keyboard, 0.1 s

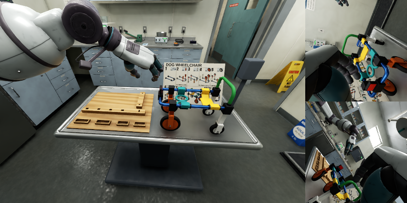R 556 210 230, -44 67 60, -81 -59 7, 46, tips 21 25 154, 29 91 154, 6 91 154. L -29 186 441, 11 78 62, -99 3 15, 49, tips 21 -23 153, 34 -93 155, 9 -93 155. Base. Head 3 36. Camera 512, 0 59 81, 100 0 0

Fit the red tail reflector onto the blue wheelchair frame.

esc
